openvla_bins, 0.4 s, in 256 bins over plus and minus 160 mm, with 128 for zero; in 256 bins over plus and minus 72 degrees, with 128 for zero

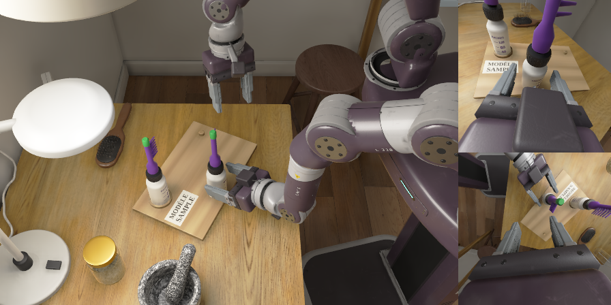R 7 -112 998, 8 73 68, -91 33 -25, 60. L -19 65 1125, -72 -20 67, 61 -63 47, 72. Base. Camera 1765, -2 -60 -80

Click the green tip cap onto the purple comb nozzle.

145 113 143 128 128 128 161 163 138 96 128 128 128 194 128 128 128
